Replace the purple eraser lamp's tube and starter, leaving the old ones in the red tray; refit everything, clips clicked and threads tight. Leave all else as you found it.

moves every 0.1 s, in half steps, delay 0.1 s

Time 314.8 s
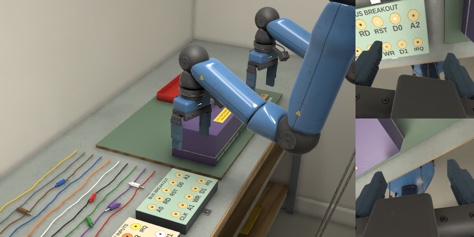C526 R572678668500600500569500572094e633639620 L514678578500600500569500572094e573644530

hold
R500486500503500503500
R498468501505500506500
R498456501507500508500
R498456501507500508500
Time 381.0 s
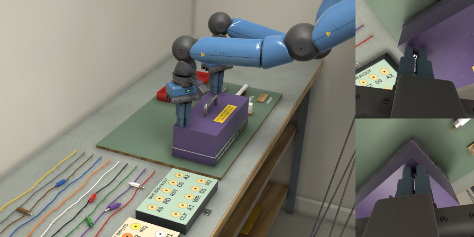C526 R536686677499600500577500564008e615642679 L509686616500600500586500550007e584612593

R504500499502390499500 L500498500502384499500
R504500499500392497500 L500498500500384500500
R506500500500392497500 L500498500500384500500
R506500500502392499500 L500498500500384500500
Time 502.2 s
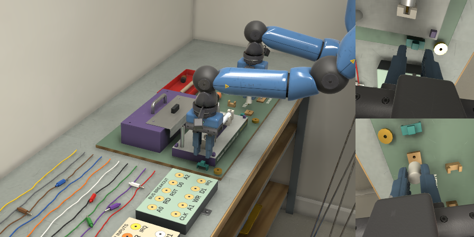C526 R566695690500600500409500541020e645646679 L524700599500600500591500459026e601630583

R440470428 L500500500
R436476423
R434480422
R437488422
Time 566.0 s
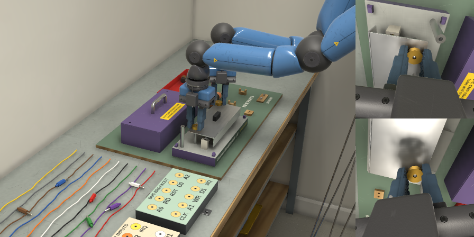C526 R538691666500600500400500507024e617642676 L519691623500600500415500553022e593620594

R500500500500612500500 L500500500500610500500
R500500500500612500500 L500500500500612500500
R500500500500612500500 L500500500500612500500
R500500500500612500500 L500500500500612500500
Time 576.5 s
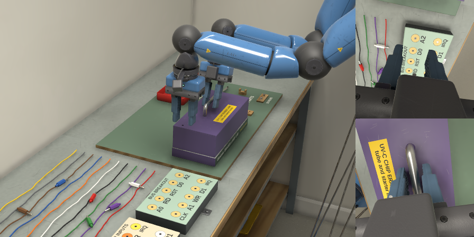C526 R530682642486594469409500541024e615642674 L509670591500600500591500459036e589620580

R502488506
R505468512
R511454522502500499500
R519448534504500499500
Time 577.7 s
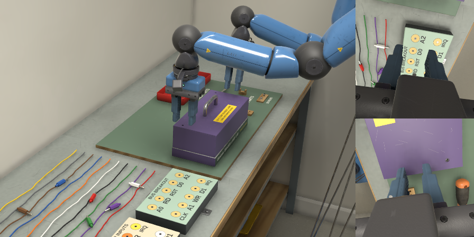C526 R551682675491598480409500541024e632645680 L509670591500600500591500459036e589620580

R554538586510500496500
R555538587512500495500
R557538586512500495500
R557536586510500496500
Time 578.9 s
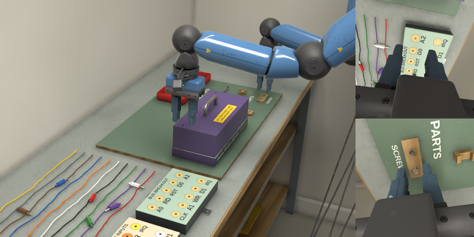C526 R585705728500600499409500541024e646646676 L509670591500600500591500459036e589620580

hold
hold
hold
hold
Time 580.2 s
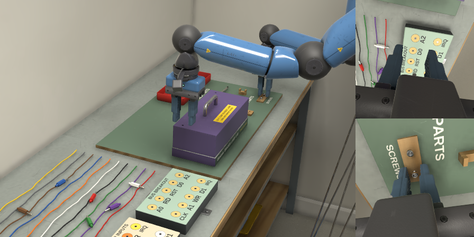C526 R585710729500600500409500541018e645646676 L509670591500600500591500459036e589620580

hold
R500498500500500500482
hold
hold
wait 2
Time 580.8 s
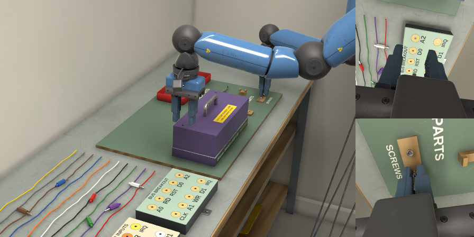C526 R585710729500600500409500541008e645646676 L509670591500600500591500459036e589620580

hold
R500492500 L502502496500488500500
R500478500 L505504488500464500500
R499464496 L507508478500438500500
R494452487 L508512469500414500500
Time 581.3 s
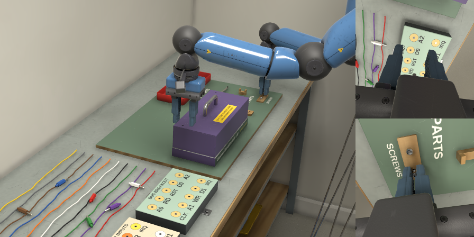C526 R585708729500600500409500541008e645646676 L510671590500600500596500471036e589620580

R480450467 L509516465500402500500
R461458441 L510516462500398500500
R450464424 L508514464500396500500
R443464417 L508516464500396497500
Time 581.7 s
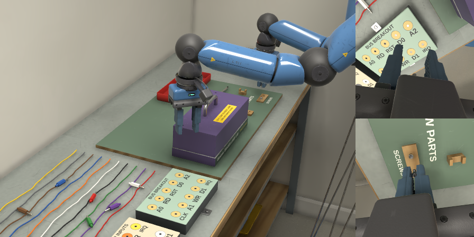C526 R580698722501600501409500541008e646646676 L512674582499600500591501541036e591623576

R442464415 L509516465500396497500
R442464415498500501500 L508514467500396500500
R442464415 L508512469498410501500
R442464415 L507510478500432500500
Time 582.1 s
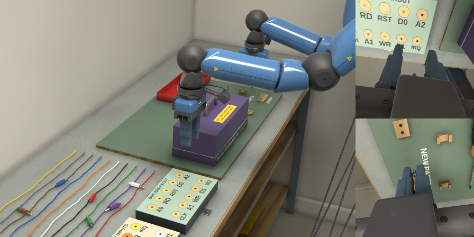C526 R568690703500600501409500541008e643646679 L513677574500600500534500594036e593624573

R442464415 L505506485500456500500
R441464414498500501500 L502502493
R441464414498500504500
R439464415497500508500 L498500501500500500500
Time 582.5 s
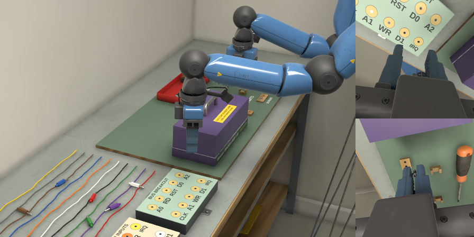C526 R555682684500600501409499541008e632645680 L515679571500600500499500600036e594625571

R439464415498500510500
R441464414497500508500
R441468414497500505500
R441474414
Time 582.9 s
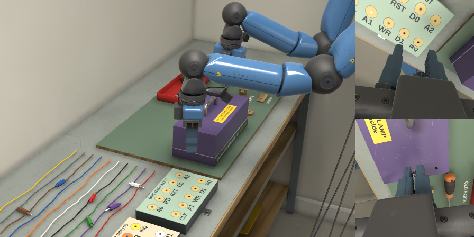C526 R541674665494600500409495541008e619643676 L514679571500600500499500600036e594625571

R442480412500500497500
R442486412501500492500
R441492411501500492500
R441498411500500494500
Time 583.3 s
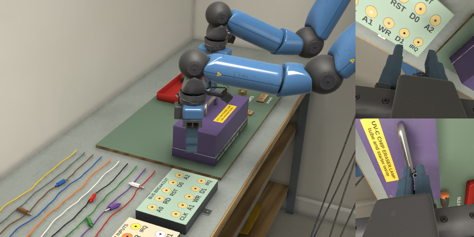C526 R528670645497600500409497541008e603636667 L514679571500600500499500600036e594625571

R444502411500500497500
R441506411
R447516421
R460532442
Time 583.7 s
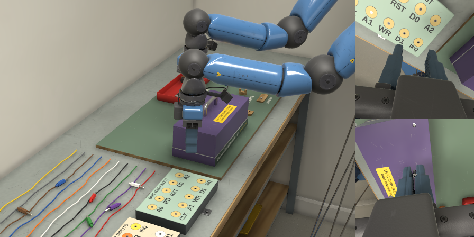C526 R515670625500600501409500541008e587624656 L514679571500600500499500600036e594625571

R474544464
R490546485
R499534498 L501498502
R501514504
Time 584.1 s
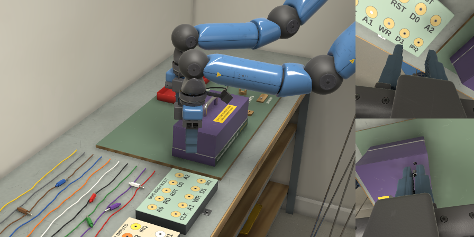C526 R509679616500600501409500541008e581616650 L514679571500600500499500600036e594625571

hold
hold
hold
R503510500
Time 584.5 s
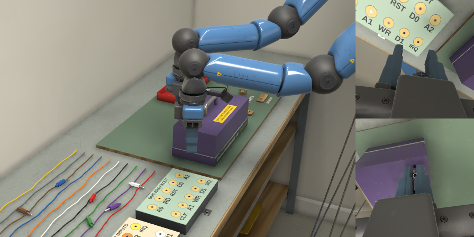C526 R509680616500600500409499541008e581616650 L514679571500600500499500600036e594625571

R504518502
R504516502
R501510502
R501510502
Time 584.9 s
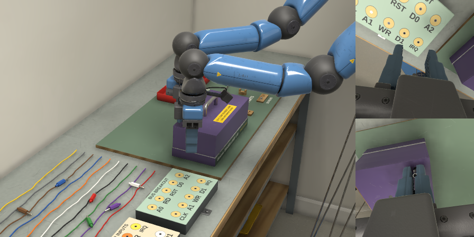C526 R509683616500600500409500541008e582617650 L514679571500600500499500600036e594625571

R500510500
R498514501
R498518501499506498500
R498520501499548498500
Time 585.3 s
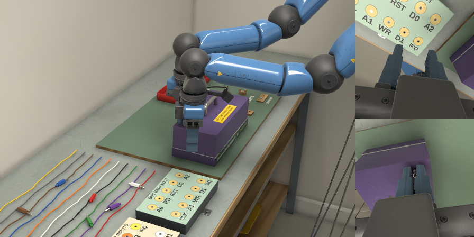C526 R509684617499600500409499541008e581616650 L515678571500600500499500600036e594625571

R498520501500592500500
R501520502502610499500
R501518502500614497500
R504518502499614498500
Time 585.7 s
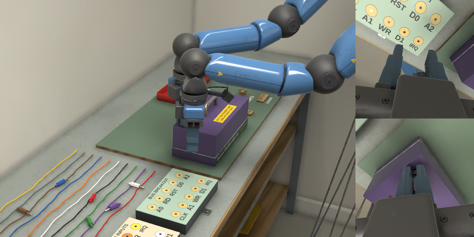C526 R509684616499600500446499584008e581616650 L515679571500600500499500600036e594625571

R503512500500614500500
R502512499500614500500
R503512497499606498500
R503510497499566498500
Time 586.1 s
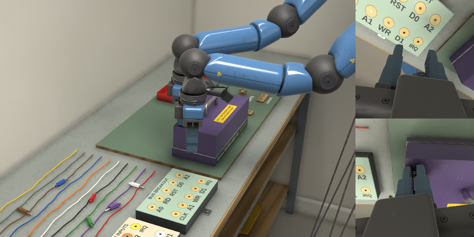C526 R509685617499600501529500596008e580616650 L515679571500600500499500600036e594625571

R503510497499524498500
hold
R503510497500500500500
hold
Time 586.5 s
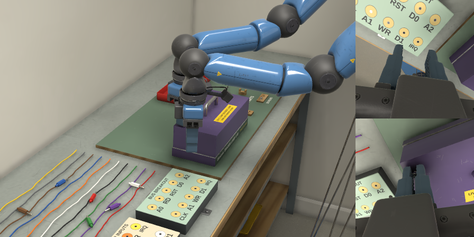C526 R509685617500600500556500583008e581616650 L514679571500600500499500600036e594625571

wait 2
R503508497
R503506497
R503504500
hold
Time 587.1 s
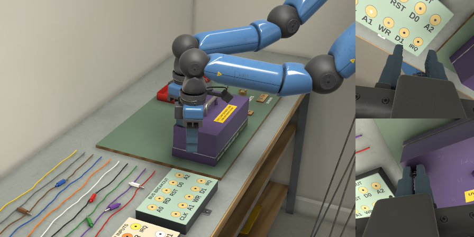C526 R509685617499600501556500583008e581616650 L514679571500600500499500600036e594625571

hold
R502504499
hold
R503504500
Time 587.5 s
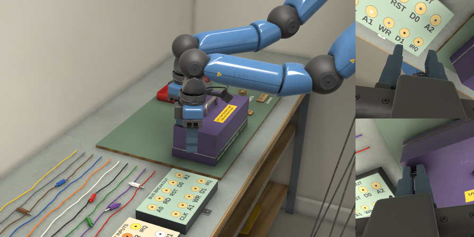C526 R509685617500600500556500583008e581616650 L514679571500600500499500600036e594625571

R504504502
R504504499
hold
hold
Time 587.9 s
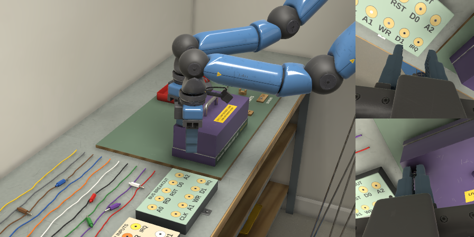C526 R509685617499600500556500583008e581616651 L514679571500600500499500600036e594625571

R503504497
R502504496
R500504497
R500504500
